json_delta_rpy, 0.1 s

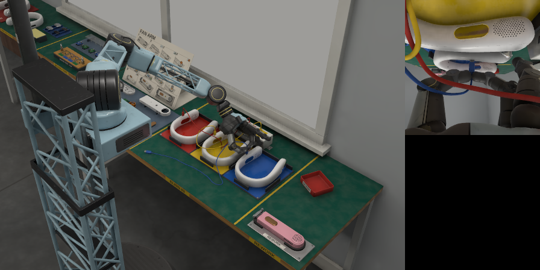R 660 -151 79, 2 -74 -68, 100 -1 4, 0, tips 0 -14 158, 30 94 176, 0 8 159, -30 101 174. Base. Camera -637 -1230 1489, 54 57 -62, 73 -68 0

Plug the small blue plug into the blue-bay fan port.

{"arm": {"position": {"x": 0.2, "y": 0.1, "z": -1.1}}}
